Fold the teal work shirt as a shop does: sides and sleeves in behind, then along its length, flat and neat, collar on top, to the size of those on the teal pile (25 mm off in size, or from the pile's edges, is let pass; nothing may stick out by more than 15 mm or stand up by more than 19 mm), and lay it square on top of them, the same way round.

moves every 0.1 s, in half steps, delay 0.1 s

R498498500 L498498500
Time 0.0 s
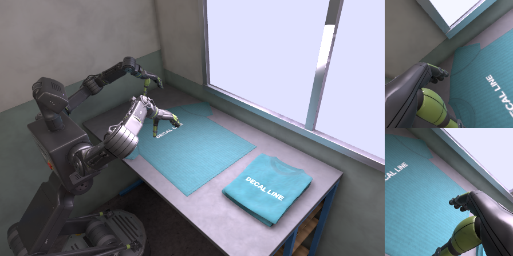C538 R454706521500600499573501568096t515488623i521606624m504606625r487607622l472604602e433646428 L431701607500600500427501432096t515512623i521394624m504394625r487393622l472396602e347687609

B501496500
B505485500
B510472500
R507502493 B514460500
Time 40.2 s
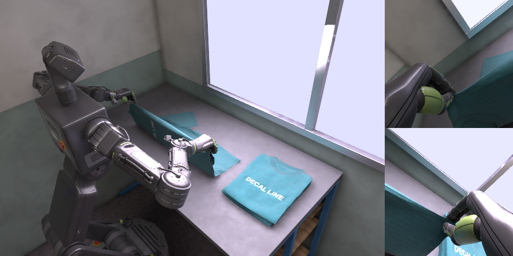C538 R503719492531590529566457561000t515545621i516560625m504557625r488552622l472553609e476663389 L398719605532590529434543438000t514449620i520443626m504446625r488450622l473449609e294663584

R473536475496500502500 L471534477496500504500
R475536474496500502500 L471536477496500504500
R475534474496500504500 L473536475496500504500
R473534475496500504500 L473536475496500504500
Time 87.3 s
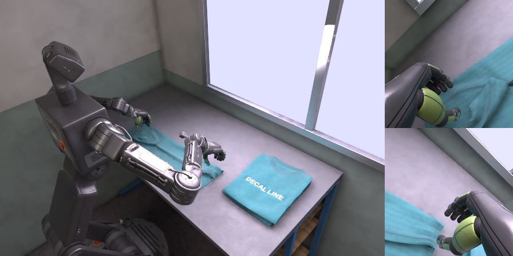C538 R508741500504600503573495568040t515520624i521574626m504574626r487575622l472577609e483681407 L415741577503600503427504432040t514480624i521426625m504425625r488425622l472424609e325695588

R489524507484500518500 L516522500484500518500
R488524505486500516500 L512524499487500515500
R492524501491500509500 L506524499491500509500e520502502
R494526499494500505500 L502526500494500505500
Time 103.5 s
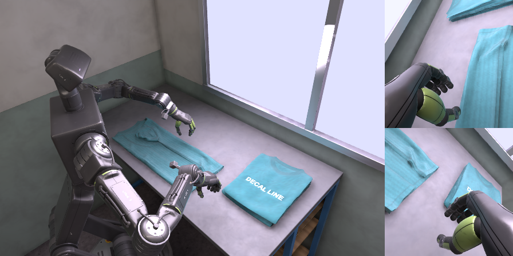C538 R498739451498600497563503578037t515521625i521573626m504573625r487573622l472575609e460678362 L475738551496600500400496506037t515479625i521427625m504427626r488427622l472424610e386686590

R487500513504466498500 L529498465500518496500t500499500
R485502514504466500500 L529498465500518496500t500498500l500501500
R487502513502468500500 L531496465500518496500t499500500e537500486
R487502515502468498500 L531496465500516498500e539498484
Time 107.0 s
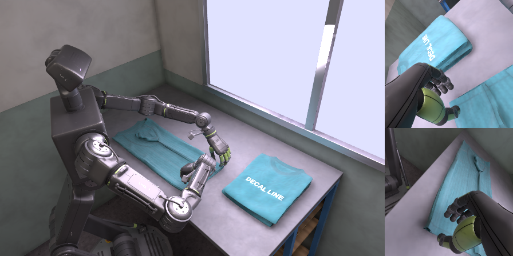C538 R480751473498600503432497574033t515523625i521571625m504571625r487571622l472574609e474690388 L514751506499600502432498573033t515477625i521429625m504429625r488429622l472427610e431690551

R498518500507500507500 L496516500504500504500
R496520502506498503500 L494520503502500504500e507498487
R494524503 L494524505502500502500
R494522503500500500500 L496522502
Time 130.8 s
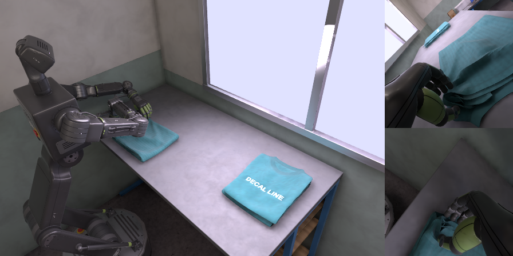C538 R370755584517597482434525571036t515522624i521572626m504572625r487573622l473575610e423695515 L406755618521595478435530570034t515478624i521428625m504428625r488428622l472426609e323697609

hold
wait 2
R496498500502500502500 L494498501502500502500
R492498505507500505500 L490498505505500506500
R491498507509500509500 L487498511507500507500e499484510
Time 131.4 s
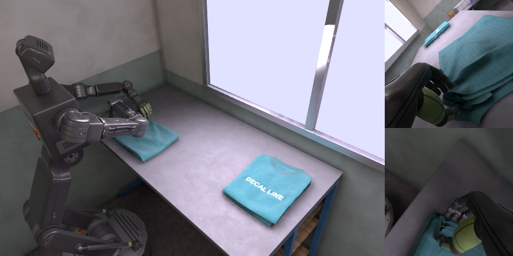C538 R370755584516597482434524571036t515521624i521572626m504572625r487573622l473575609e423695515 L406755618520596479435530570035t515478624i521428625m504428625r488427622l472426609e323697610

R489500509511500509500 L485496514509500509500
R487500511511500509500 L483496514511500509500
R483496514511500509500 L481496514511500511500
R484488516 L481490514511500511500
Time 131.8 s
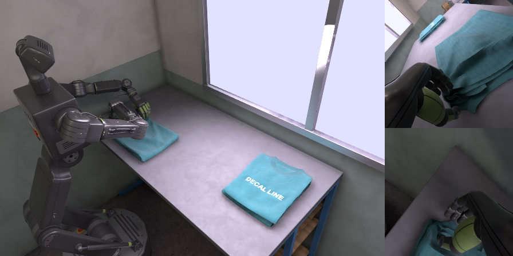C538 R367755587510599490433514573036t515521624i521572626m504572625r487573622l473575609e423697514 L402755622514598485433520572035t515478624i521428625m504428625r488427622l472426609e321694612

R483480514 L485480512509500509500
R491472507 L491472507507500505500
R496470500 L496470500
R502470496500502502500e511484505 L498470498
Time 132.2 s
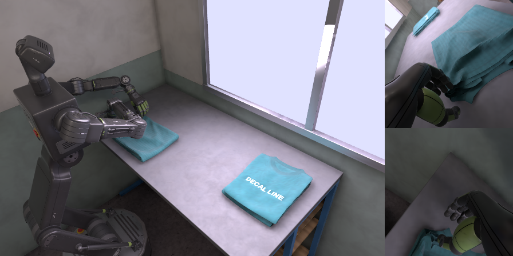C538 R364752590507599492432511573036t515521624i521572626m504572625r487573622l473575609e421696516 L399752626508599491432511573035t515478624i521428625m504428625r488427622l472426609e318691614

R505470493500504502500 L500472496500498500500
R509472491500506500500 L501472494500494500500
R509472489500506500500 L501472494500492500500
R513474487500506500500 L503472492500492500500
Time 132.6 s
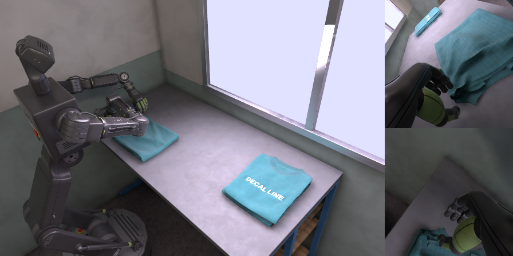C538 R365745590507599492434510575036t515521624i521572626m504572625r487573622l473575609e424693516 L399746626507599493431510571035t515478624i521428625m504428625r488427622l472426609e316689615

R518474484500508500500 L505472489500492500500
R524474479500510500500 L507474487500490500500
R526474475500512500500 L511476485500490500500
R526478475500510500500 L510478483500490500500
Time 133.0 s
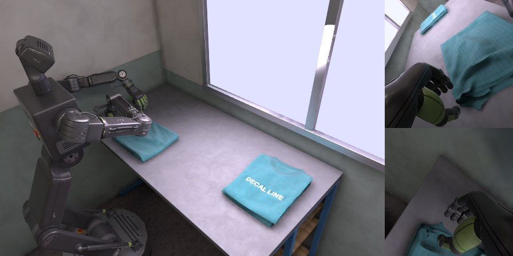C538 R369740587506599492439510579036t515521624i521572626m504572625r487573622l473575609e428692513 L400740624508599493426510566035t515478624i521428625m504428625r488427622l472426609e313687616

R524484477500508500500 L509480485500492500500
R518488482500508500500 L507486487500494500500
R513490485 L505490489500494500500
R507494489500502500500 L503494494
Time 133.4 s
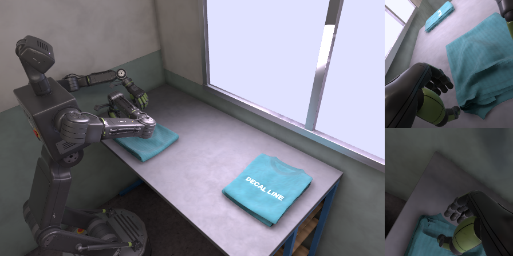C538 R374737582505600492445510583036t515521624i521572626m504572625r487573622l473575609e433691508 L402736622508599494422510562035t515478624i521428625m504428625r488427622l472426609e312686617

hold
hold
hold
R503498494500506500500m500501500l500501500 L501496494t500501500i500499500m500499500r500499500l500499500
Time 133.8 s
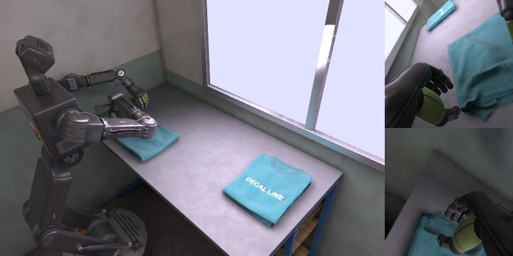C538 R375736581505600492446510583036t515521624i521572626m504572625r487573622l473575609e434691507 L403736621508599494421510560035t515478624i521428625m504428625r488427622l472426609e312686617

R509496489500512500500t500498500i500502500m500502500r500502500l500502500 L503496492t500502500i500498500m500498500r500498500l500498500
R516496484502518500500 L505498487502502502500l500498500
R522498482502524500500t500497500i500503500m500503500r500503500l500503500 L507498485t500503500i500497500m500497500r500497500l500497500
R528500477502530502500 L508498483
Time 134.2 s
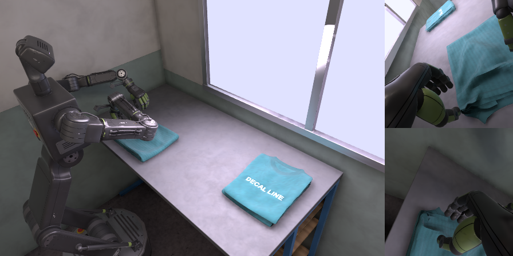C538 R378736579504600492455509589040t515520624i521574626m504574625r487575622l473577610e436692505 L404736620508600494421509561039t515480624i521426625m504426625r487425622l472424609e312686617

R533500472502534502500t500496500i500503500m500503500r500503500l500503500 L508500481500500502500t500504500i500497500m500496500r500497500l500496500
R531500473504534502500t500497500 L508500481502502504500
R532500475504534500500t500496500i500503500m500503500r500503500l500503500 L508498481t500504500i500497500m500497500r500497500l500497500
R530500475502534500500t500498500e509508473 L508500481502502502500
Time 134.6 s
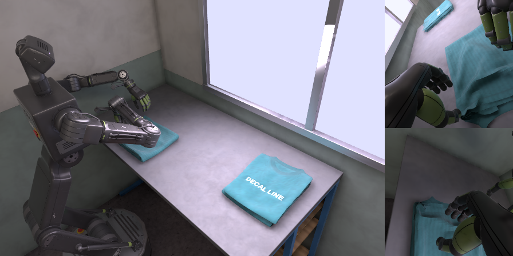C538 R384736574501600493479507598047t515516624i521577626m504578626r487578622l472580610e439696497 L406736616506600496422507562046t514484624i521423625m504422625r487422622l472420609e314687616

R530500475502532500500t500497500i500503500m500503500r500503500l500503500 L508502483t501503500i500497500m500497500r500497500l500497500
R528502475502530500500 L511500485502500502500m500498500
R528504475502530500500t500497500i500503500m500503500r500503500l500503500 L508502483502500504500t500503500i500497500m500497500r500497500l500497500
R526502477502530500500 L508500483t500502500
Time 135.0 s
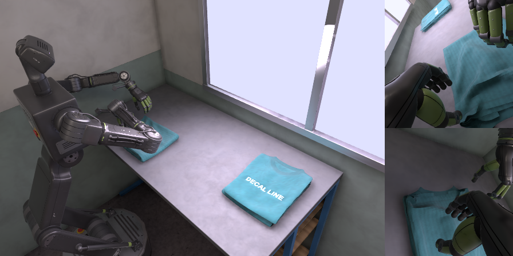C538 R390737570500600495500505600052t515513624i521580626m504580626r487581622l472583610e440698491 L407737613505600496422506562052t515487624i521420625m504419625r487419622l472417609e316687616

R524502477502528500500t500497500i500503500m500503500r500503500l500502500 L507502485502502502500t500503500i500497500m500498500r500497500l500498500
R524504479502526500500 L507502485
R522504480502526500500t501498500i500502500m500502500r500503500l500502500 L507502485t500503500i500498500m500498500r500497500l500498500e510496501
R522504482502524498500 L507504485500502502500m500498500
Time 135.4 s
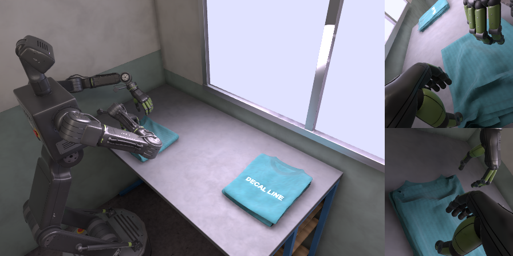C538 R396738565499600497525504597059t514510624i521583626m504584626r487584622l472586610e440701486 L409738610503600498423504563058t515490624i521417625m504417625r487416622l472414609e318687616

R520504482502522498500t500498500i500502500m500502500r500502500l500502500 L507504487t500502500i500498500m500497500r500498500l500498500
R520504482500522500500t500498500 L505504487502500502500m500498500
R518506482500522500500t500498500i500502500m500502500r500502500l501501500 L505504487t500502500i500498500m500498500r500498500l501499500
R516506482502520500500e501504490 L505506487
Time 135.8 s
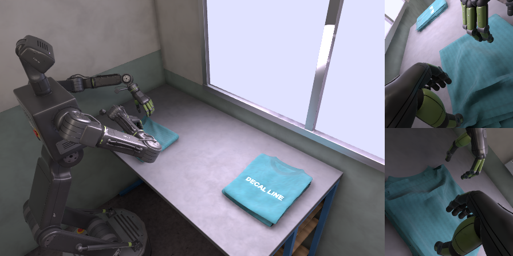C538 R400739562499600498540503592062t515508624i521585626m504585625r487586622l472589609e440704482 L410739608502600498423503564062t515492624i521415625m504414625r487414622l472411609e319687616

R514506484502518500500t500498500i500502500m500502500l500501499 L505506487502502502500t500502500i500498500m500498500l500499500
R515506486502516498500 L505506489m500499500
R515506488500514498500t500498500i500502500r500501500l500502499 L505506491i500498500m500499500r500499500l500499500
R513508487500514500500 L503508492t500501500
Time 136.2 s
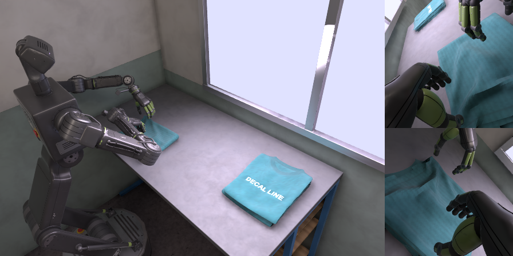C538 R404741559500600499553501585066t515506624i521587626m504588625r487587622l473587610e440705479 L412741606501600499423501564066t515494624i521413625m504413625r487412622l472410609e321688615

R511508489502514500500m500501500r500502500 L501506492t500501500m500499500r500498500l500499500
R509508491502512498500t500499500 L501506492t500501500
R509508491500510498500i500501500m500501500l499505499 L503506492t500501500i500499500m500499500
R507508491500508500500 L503508494500500502500l500499500
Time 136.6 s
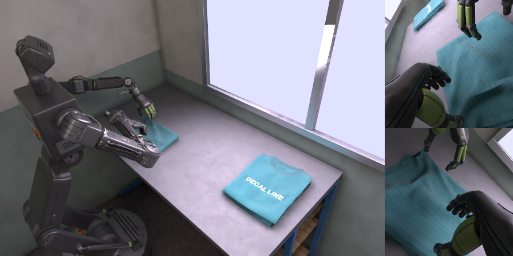C538 R407743557500600500561500579068t515505624i521588626m504588625r487589622l473587610e439707477 L412743605501600499423501564068t515494624i521412625m504412625r487411622l472409609e321689614

R507510491500508500500 L502508496
R505510493500506500500 L500508496
R504510496500504500500t500499500m500501500 L500510496502500500500t500501500m500499500
R500510496 L500510498
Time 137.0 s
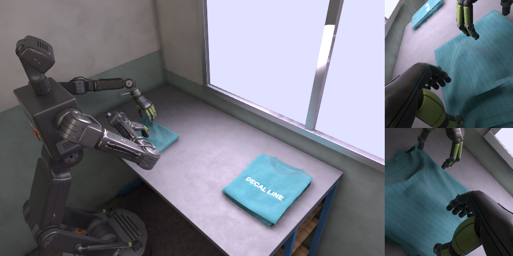C538 R408746556500600500566500576069t515505624i521589626m504589625r487589622l472591608e438708476 L413746604500600499423501564069t515495624i521411625m504411625r487411622l472410609e322690614

R500510496 L500510498
R500514498 L500514498
R500520498 L500518496
R500526498 L500522498
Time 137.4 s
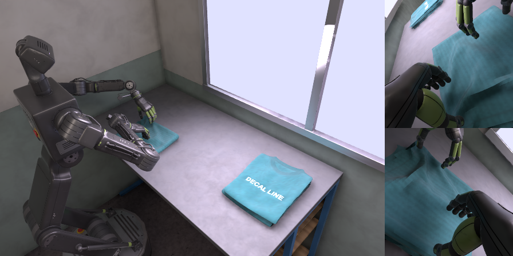C538 R408749555500600499566500575070t515504624i521589626m504589625r487589622l472591608e437709475 L413749604500600500423500564070t515496624i521411625m504411625r487411622l472410609e323691613

R500528498 L500526498
R500528498e498504496 L500524498
R498522498e498502498 L498520498
R500516498e498502498 L498514498
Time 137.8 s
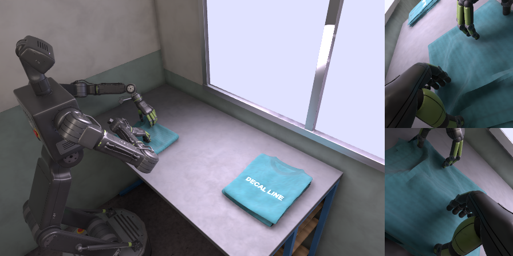C538 R409755555500600499566500575070t515504624i521589626m504589625r487589622l472591608e436710473 L413755604500600500423500564070t515496624i521411625m504411625r487411622l472410609e324694612

R500512498 L500508498
L500504498
hold
hold
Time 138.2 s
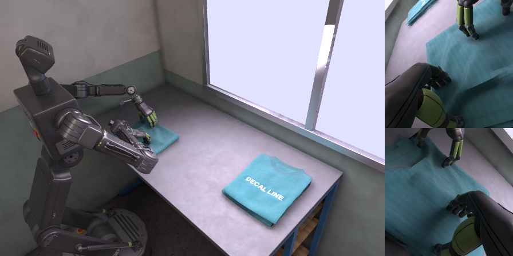C538 R409758555500600499566500575070t515504624i521589626m504589625r487589622l472591608e436711473 L413757604500600500423500564070t515496624i521411625m504411625r487411622l472410609e324695611

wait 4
R498502498 L500500498
R500504498 L500504498
R504504500500498500500 L500504498500498500500
R512500499500494500500 L500500500500494500500
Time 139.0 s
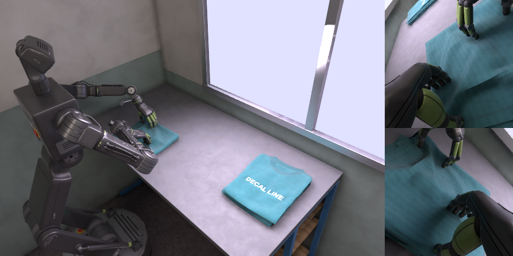C538 R409758555500600500566500575070t515504624i521589626m504589625r487589622l472591608e436711473 L413757604500600500423500564070t515496624i521411625m504411625r487411622l472410609e324695611

R524498500502488500500 L502498500500488500500
R534498499502484500500 L504498500500482500500
R538498500500482500500 L504498500500480500500
R538498500500480500500 L504498500500482500500
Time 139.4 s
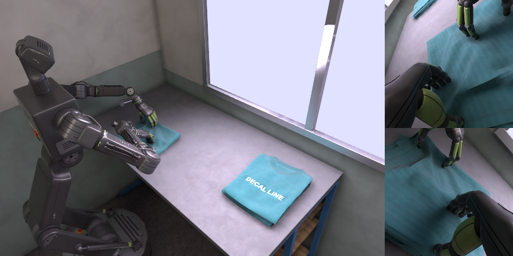C538 R414758556500600500558500581071t515504624i521589626m504589625r487589622l472591608e439708470 L414758604500600500417500556070t515496624i521411625m504411625r487410622l472410609e323695611

R534498501500482500500 L504498500500484500500
R532498501500484500500 L502498498500482500500
R532498501502482498500 L502498496502482500500
R532498501502482498500t499501500 L502498496502484500500
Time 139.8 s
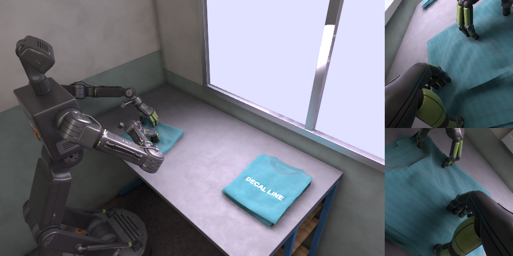C538 R421758556500600499548501588071t515504624i521589626m504589625r487589622l472591608e444703466 L415758604500600499411501546070t515496624i521411625m504411625r487410622l472410609e321696611

R530498503500484500500e519472492 L504498496500484500500e498494502
R532498503500484500500e519470494 L504500496500482500500
R532500503500482500500 L504498496500482500500
R530500503500482500500 L501498494500484500500
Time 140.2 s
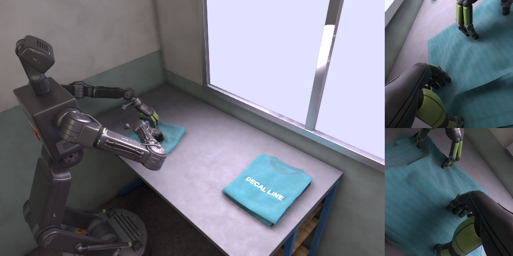C538 R429758557500600500534500594070t515504624i521589626m504589625r487589622l472591608e448697464 L416758604500600500405500532070t515496624i521411625m504411625r487410622l472410609e320695611

R530498503500482500500 L501498494500482500500
R530498501500482500500 L501500492500482500500
R526498501500484500500 L501498492500484500500
R520498502502488500500 L501498494500488500500
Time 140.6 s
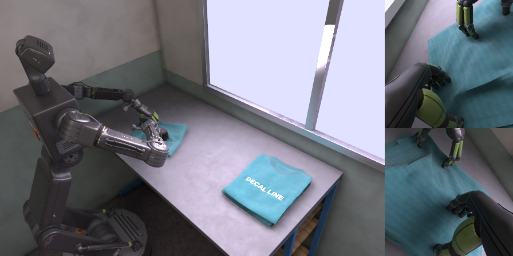C538 R436758558500600499521501598070t515504624i521589626m504589625r487589622l472591608e451692463 L416758602501600500402501519070t515496624i521411625m504411625r487410622l472410609e319696611

R516498502502490500500 L501498494500492500500
R512498501 L499498494500494500500
R506498499500498500500 L500498496
L500498498500498500500
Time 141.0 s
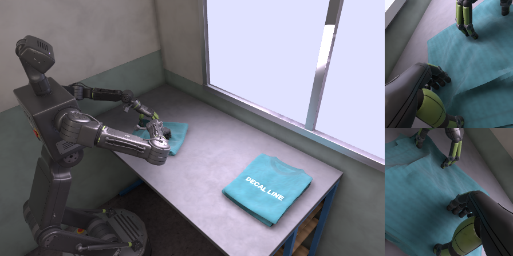C538 R440758558500600500515500599070t515504624i521589626m504589625r487589622l472591608e452689463 L417758601501600500401501513070t515496624i521411625m504411625r487410622l472410609e318697610

hold
L498498498
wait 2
L498498500
R498500500
L498500500
hold
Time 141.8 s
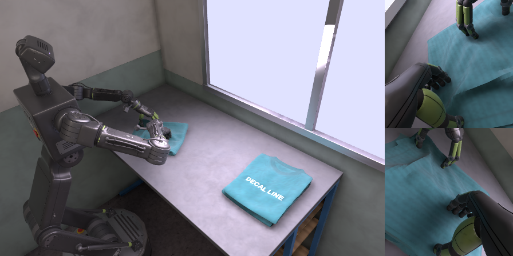C538 R440758558500600500515500599070t515504624i521589626m504589625r487589622l472591608e452689463 L417758602501600499401501512070t515496624i521411625m504411625r487410622l472410609e318697610

Rt499500501
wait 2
Rt499498500r500497500l500497501
Rt500503500i500498500m500498500r500495500l500495501
Rt500508500i500496500m500497500
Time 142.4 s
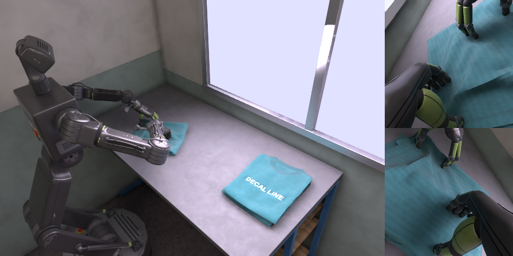C538 R439758559500600500515500599071t515504625i521589626m504589625r487588622l472590609e452689463 L416758602501600499401501512070t515496624i521411625m504411625r487410622l472410609e318697610

Rt500510500i499495500
Rt500509500i500495500m500497500r500498500l500499500 Li500500501
Rt500504500m500497500r500496500l500497500
Rt500501499i500497500m500496500r500495500l500495500
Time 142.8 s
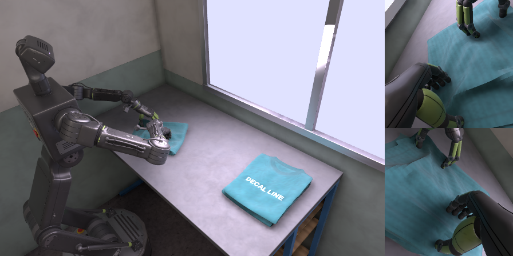C538 R439758559500600500515500599058t515512625i521584626m504586625r487584622l473586609e452689463 L416758602501600499401501512070t515496624i521411626m504410625r487410622l472410609e318697610

Rm500496500r500495500l500495500
Ri500498500r500496500l500496500
Ri500498500m500497500r500496500l500497500
Ri500498500r500497500l500497500 Li500499499
Rm500498500r500497500
Ri500498500m500498500l500498500
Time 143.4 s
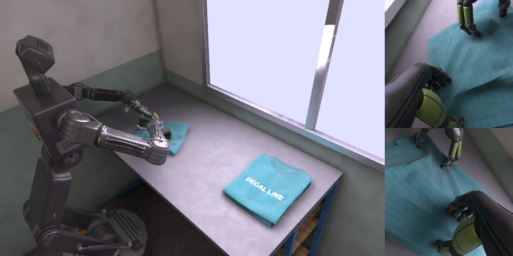C538 R439758559500600500515500599054t515512624i521581626m504581626r487576622l472578609e452689463 L416758602501600499401501512070t515496624i521411626m504410625r487410622l472410609e318697610

hold
Rt500501500r500499500
Rm500499500l500499500 Li499500500
Ri500499500r500499500
Rm500499500l500499500
Rt500502500
Ri500499500m500499500r500499500 Li500501500
Rl500499500
Rm500499500
Ri500499500 Li501500500
Rm500499500r500499500
hold
Ri500499500l500499500
Rt500502500m500499500 Li500500501
hold
Ri500499500
Ri500498500
Rm500499500
Rr500499500l500499500
Rt500502500 Li500500499
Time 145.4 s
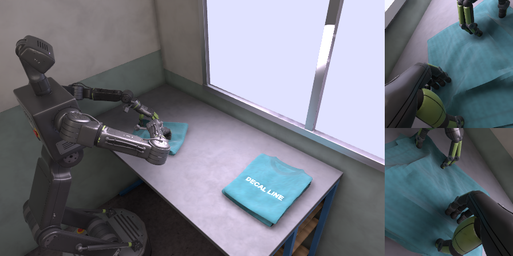C538 R439758559500600500515500599048t515514624i521577626m504577626r487571622l472573609e452689463 L416758602501600499401501512070t515496624i521411626m504410625r487410622l472410609e318697610

Rm500499500
hold
Ri500499500 Li499500500
R500498500500498500500t500502500m500499500r500499500
R506498499500494500500l500499500 L500498496500496502500
R512500501500492500500i500498500 L499498494500492502500
R518500502500488498500m500499500 L501498492502488500500
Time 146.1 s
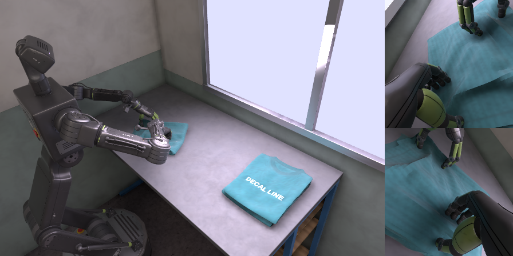C538 R440758559500600500512500599046t516515624i521576626m504576626r487570622l472573609e453689463 L417758601500600499401500510070t515496624i520411625m504410625r487410622l472410609e318697610

R522498502500484498500t499502500r500499500 L501498490502484500500
R528498503500482500500m500499500l500499500 L501498486500482500500
R531500505500480500500t499502500i500499500m500499500 L502500484500480500500i501500500
R531498505500480500500i500498500r500499500l500499500 L502500482500480500500
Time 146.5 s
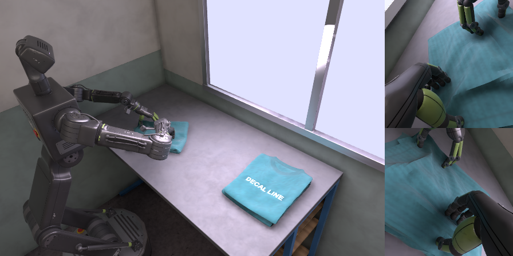C538 R446758560500600499500501600044t516516624i521575626m504575626r487569622l472572609e454685465 L417758599500600500400500497070t515496624i520411625m504410625r487410622l472410609e318699609

R529498505500480500500m500499500l501499500 L502500482500480500500
R527498505500480500500t499502500m500498500r500499500 L502498482500480500500
R527500505502480500500l500499500 L502500480500480502500
R527498505502480498500i500499500r500499500l500499500 L502500478500480500500
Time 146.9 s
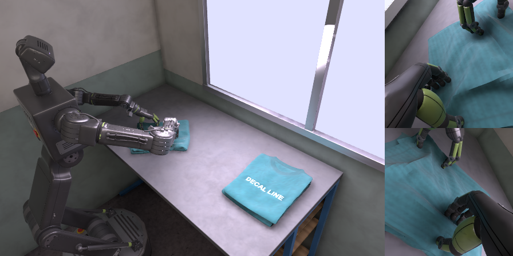C538 R452758561500600499484501599041t516517625i521574626m504573626r487568622l473571609e456681468 L418758596500600500402500482070t515496624i521411625m504410625r487410622l472410609e318703606

R524500504500478498500t499502500i500498500m500499500r500499500l500498500 L502500478500480500500
R523498506500478500500m500499500r500499500 L502498476500480502500
R523500506500480500500m500498500r500499500 L502500476500480502500
R522500504500480498500t499502500i500498500r500498500l500499500 L504500476500480500500
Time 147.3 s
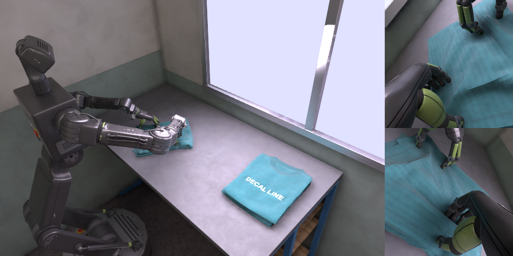C538 R458758563500600500469500595039t516519625i521573626m504572625r487567622l473569609e454683471 L418757591500600500406500466070t515496624i521411625m504410625r487410622l472410609e320707602

R521498504500478498500l500499500 L504500476502480500500
R521498504500478500500m500499500l500498500 L503500474500482500500
R521500506500480500500t499502500i500498500m500498500r500499500 L503500474500480500500
R519500506500480500500r500499500 L503500474500480502500
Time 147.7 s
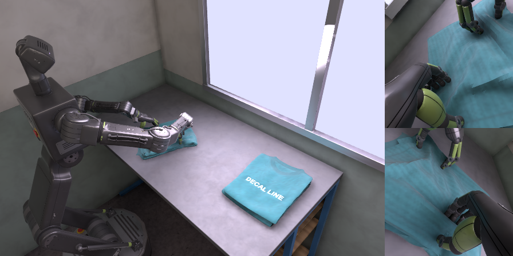C538 R463758564500600500454500589036t516520625i521572626m504571626r487565621l472567610e453685477 L420758586501600500412501452070t515496624i521411625m504410625r487410622l472410609e323711598

R517500504500480498500i500498500r500498500l500499500 L505500473500480502500m501501501
R517500504500480498500t499502500i500497500m500498500l500498500 L505500473500480500500i499500501
R517500504500480500500 L505500473500482500500
R513498505500484500500t499502499i500497499r500499500 L504500478500486502500
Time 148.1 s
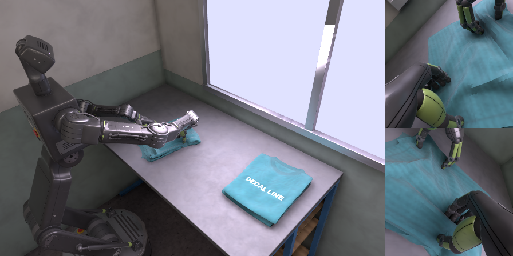C538 R467758565500600500441500581033t516522625i521570626m504569626r487563621l472566610e450686485 L421757580501600500421500439070t515496624i521410626m504411626r487410622l472410609e328715592

R508498503500488498500t499503499i500497499m500498499r500498500l500498500 L502500482500488502500i500501500
R506500501500490498500m500498500 L503500488500490500500t500499500i501498499r500503500l500502500
L501500492500494500500t500494500i501500499m500502499
R500498500500498500500t499501500 Lt501489500i500503500m499503499r500503500
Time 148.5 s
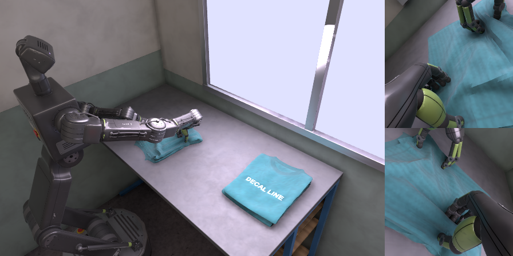C538 R470758566500600500434500575029t516524624i521568625m504567625r487562622l472563610e447685493 L422758577501600500427500432070t515495624i521409625m505411626r487412622l473412610e331717588

Lm499504499r500503500l499500499
Lt500495500i500503500m500504500r500504500l499500499
Li500503500m500504500r500505500l499501499
Lr500505500l499501498
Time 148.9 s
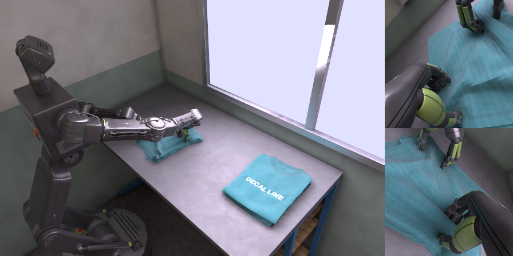C538 R470758566500600500434500575029t516524624i521568625m504567626r487561621l472563610e446685495 L422758577500600500427500432058t515486624i521412625m504414625r487416622l473418611e332717587

Lm500503500
Li500502500
Lr500502500l500499499
Lt500501500
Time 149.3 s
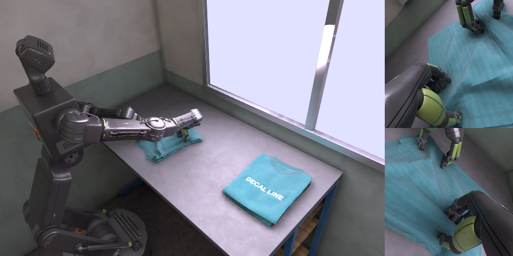C538 R470758566500600500434500575029t516524624i521568625m504567626r487561621l472563610e446685495 L422757577500600500427500432056t515486624i521413625m504417625r487420622l472418609e332717587

Ri500499500m500501500r500502500l500502500 L498500498t500502500m500500501r500499500l500499500
Rt499499500i500502500m500503500r500506500l500506500 Lt500506500i500499500m500497500r500494500l500496501
Rt499498500i500504500m500505500r500510500l500509500 Lt500509500i500498500m500494500r500490500l500491500
Rr500509500l500509500 Lt500508500i500498500m500494500r500491500l501494500
Rt499498501i500503500m500504500 Lt500506500i500498500m500494500
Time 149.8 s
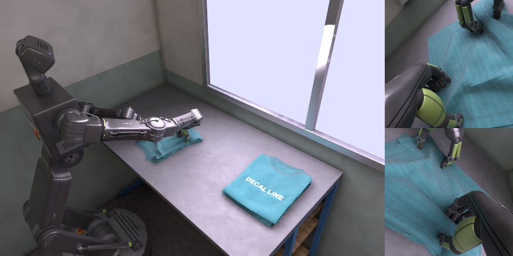C538 R470758566500600500434500575033t516523624i521571625m504570626r487569622l472571610e446685495 L422758577500600500427500432066t515493625i521411625m504413625r487413622l472411609e332717587

Lt500503500l500498499
Rt499498501 Lt500501500i501499500m500496500
Rt499497500i500502500m500502500r500501500l500502500
Rt499496500i500503500m500504500r500502500l500503500 Li501500500
Rt498496499
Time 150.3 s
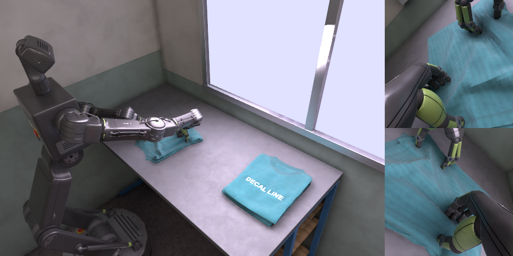C538 R470758566500600500434500575038t515521625i521574625m504574625r487573622l472575610e446685495 L422758577500600500427500432072t515496625i521409625m504409625r487410622l473412609e332717587

Rt499496500 Li500501500m500499500
Rt499495499i500503499m500503499r500503500l500502500
hold
Rt499494500i500504500m500504500r500504500l500503500
